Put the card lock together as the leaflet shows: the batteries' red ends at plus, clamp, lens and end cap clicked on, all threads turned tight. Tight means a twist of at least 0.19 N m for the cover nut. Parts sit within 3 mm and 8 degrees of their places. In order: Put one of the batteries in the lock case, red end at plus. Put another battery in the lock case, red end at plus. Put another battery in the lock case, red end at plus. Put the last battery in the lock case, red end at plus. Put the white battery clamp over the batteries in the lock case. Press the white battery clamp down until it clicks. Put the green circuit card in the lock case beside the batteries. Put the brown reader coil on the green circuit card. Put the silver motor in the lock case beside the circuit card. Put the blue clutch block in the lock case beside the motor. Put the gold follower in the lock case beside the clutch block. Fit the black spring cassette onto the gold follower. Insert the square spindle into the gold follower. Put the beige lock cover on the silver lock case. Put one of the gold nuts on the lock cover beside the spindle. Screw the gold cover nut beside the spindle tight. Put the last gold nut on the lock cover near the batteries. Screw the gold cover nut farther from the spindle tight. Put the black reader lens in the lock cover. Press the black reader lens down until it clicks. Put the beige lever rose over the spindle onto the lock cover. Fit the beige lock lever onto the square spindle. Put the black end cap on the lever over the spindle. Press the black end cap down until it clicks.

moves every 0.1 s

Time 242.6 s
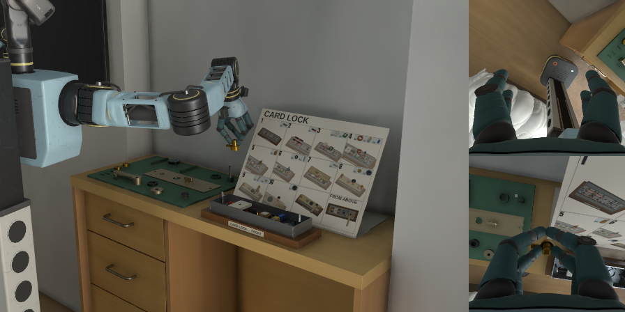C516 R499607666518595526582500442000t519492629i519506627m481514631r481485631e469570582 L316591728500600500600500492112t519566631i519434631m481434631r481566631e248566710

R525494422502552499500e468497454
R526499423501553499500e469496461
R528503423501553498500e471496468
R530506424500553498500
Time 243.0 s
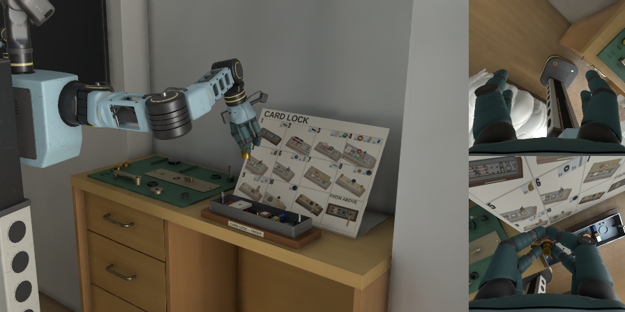C516 R509607641531594513536501407000t519492629i519506627m481514631r481485631e459569568 L316591728500600500600500492112t519566631i519434631m481434631r481566631e248566710

R532510425500552497500
R533515426500551497500
R534521429499550497500
R534527431499549497500e495498496
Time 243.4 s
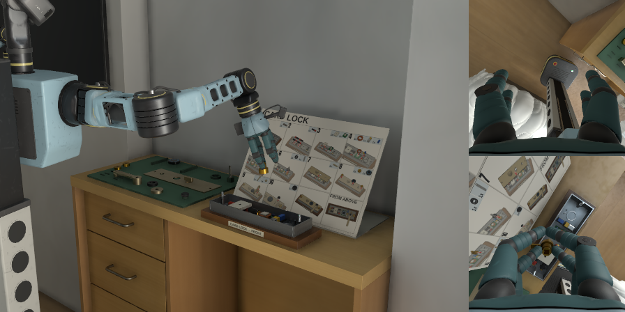C516 R520612618535593494480502402000t519492629i519506627m481514631r481485631e452567562 L316591728500600500600500492112t519566631i519434631m481434631r481566631e248566710

R534535436498546497500e502500502
R532543442498542497500e506501505
R525547454498533498500e510504508
R518547467498523498500
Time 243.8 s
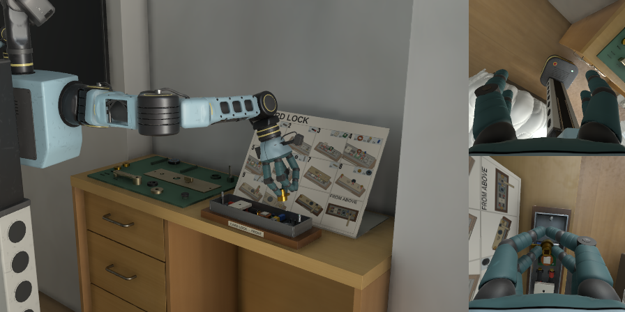C516 R530626600531593478440501420000t519492629i519506627m481514631r481485631e453568563 L316591728500600500600500492112t519566631i519434631m481434631r481566631e248566710

R510538480499513498500
R504527490
R500516496500503499500
R499510499
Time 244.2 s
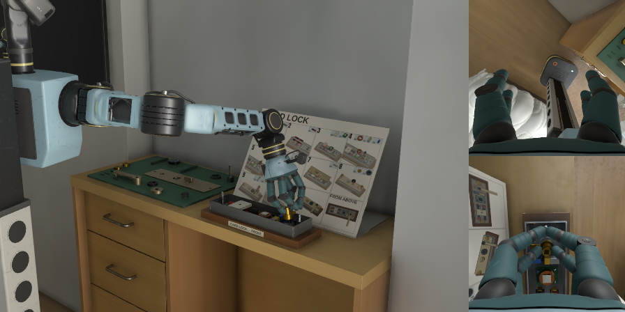C516 R532635596530592475433501425000t519492629i519506627m481514631r481485631e455568565 L316591728500600500600500492112t519566631i519434631m481434631r481566631e248566710

R499506500
R499504500
R499502499
R499501499
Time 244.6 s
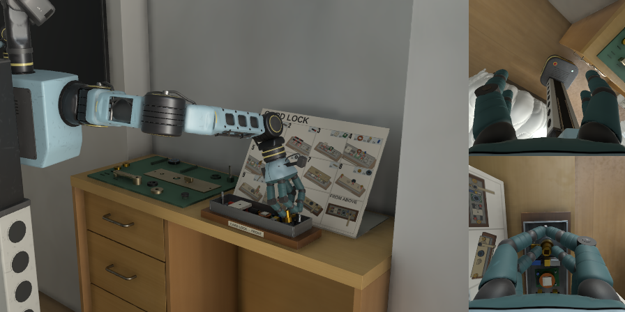C516 R532636596530592475433501426000t519492629i519506627m481514631r481485631e456568565 L316591728500600500600500492112t519566631i519434631m481434631r481566631e248566710

hold
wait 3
R498499500
R498499501
hold
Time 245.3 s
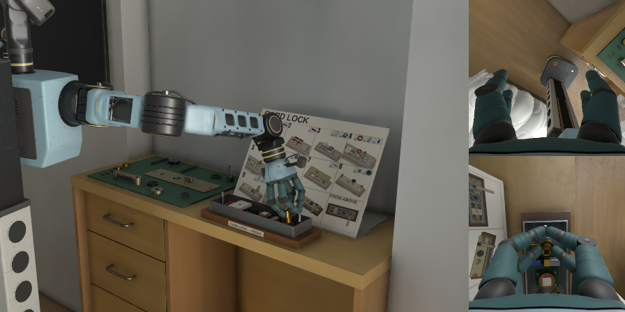C516 R532637596530592475433501426000t519492629i519506627m481514631r481485631e456568565 L316591728500600500600500492112t519566631i519434631m481434631r481566631e248566710

hold
hold
R500500500500499500500
R501501500500498501500
R501503500
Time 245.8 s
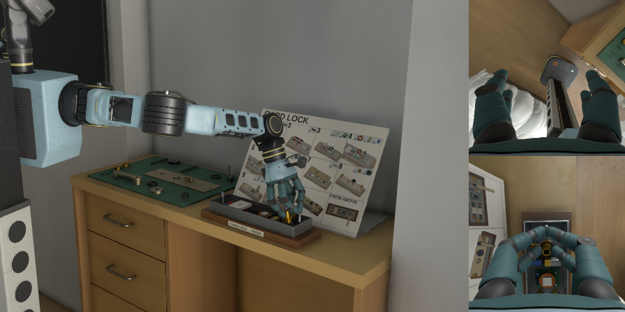C516 R532637597530592475434501425000t519492629i519506627m481514631r481485631e456568566 L316591728500600500600500492112t519566631i519434631m481434631r481566631e248566710

R500504500
R499499500
R499494500
R498493500501500500500
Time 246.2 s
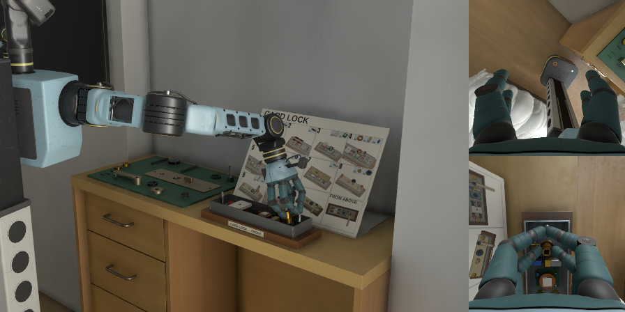C516 R532637597529592475434501424000t519492629i519506627m481514631r481485631e456568566 L316591728500600500600500492112t519566631i519434631m481434631r481566631e248566710

hold
R498497501
R498498501
R499499500502500501500
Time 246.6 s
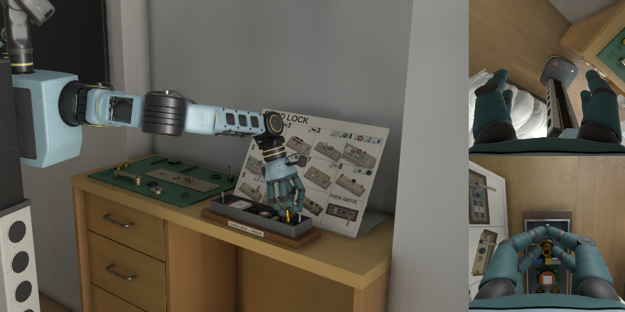C516 R532636597529593476435501424000t519492629i519506627m481514631r481485631e456568566 L316591728500600500600500492112t519566631i519434631m481434631r481566631e248566710

R500500499503500503500
R501501498505500506500
R501501498506500507500
R501501498506500507500
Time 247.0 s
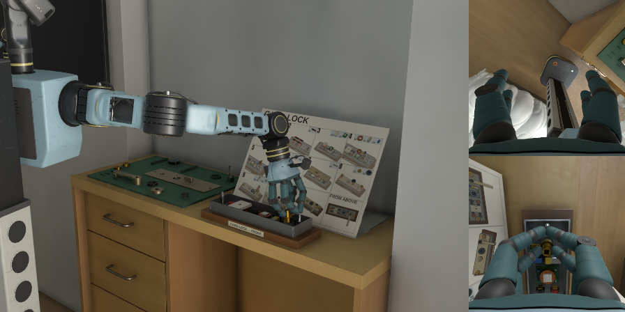C516 R532637597523595481434501424000t519492629i519506627m481514631r481485631e457569566 L316591728500600500600500492112t519566631i519434631m481434631r481566631e248566710

R501501498506500506500
R501500498
R501500498
R500499498
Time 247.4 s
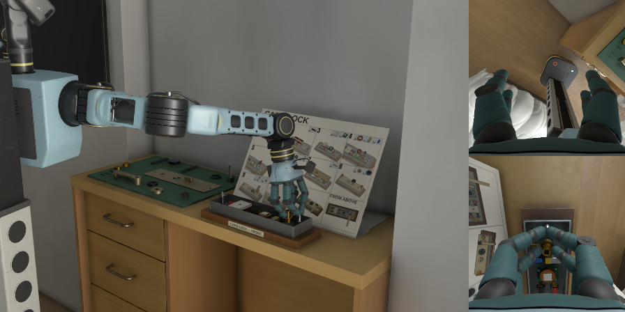C516 R533637596519597485434501425000t519492629i519506627m481514631r481485631e457569567 L316591728500600500600500492112t519566631i519434631m481434631r481566631e248566710

hold
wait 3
Rt500498500i500503501m500493497r500507497
Rt500492502i500510503m500501499r500499499
Rt500488502i500515504m500507500r500494500
